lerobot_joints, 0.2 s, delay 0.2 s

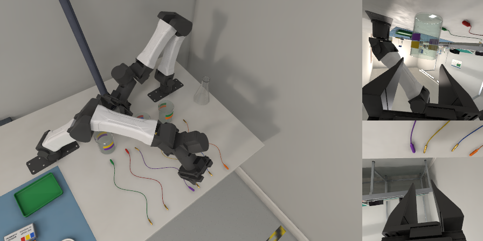R joints 40 46 54 39 107 19, 531 53 94, 66 18 -73, -27 96 0, 34. L joints 85 -18 151 -22 107 4, 140 -57 105, 38 -86 -35, 92 39 4, 75. Camera 678 -240 905, -38 43 -82, 66 75 8
{"right_j1.pos": 40.3, "right_j2.pos": 46.1, "right_j3.pos": 54.1, "right_j4.pos": 39.2, "right_j5.pos": 106.7, "right_j6.pos": 18.6, "right_grip.pos": 45, "left_j1.pos": 84.8, "left_j2.pos": -18.2, "left_j3.pos": 151.3, "left_j4.pos": -21.7, "left_j5.pos": 107.5, "left_j6.pos": 4.4, "left_grip.pos": 100}

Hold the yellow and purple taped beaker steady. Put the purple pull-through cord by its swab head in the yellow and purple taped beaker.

{"right_j1.pos": 40.3, "right_j2.pos": 46.1, "right_j3.pos": 54.1, "right_j4.pos": 39.2, "right_j5.pos": 106.7, "right_j6.pos": 18.6, "right_grip.pos": 45, "left_j1.pos": 85.2, "left_j2.pos": -17.4, "left_j3.pos": 153.0, "left_j4.pos": -25.6, "left_j5.pos": 108.1, "left_j6.pos": 3.9, "left_grip.pos": 100}
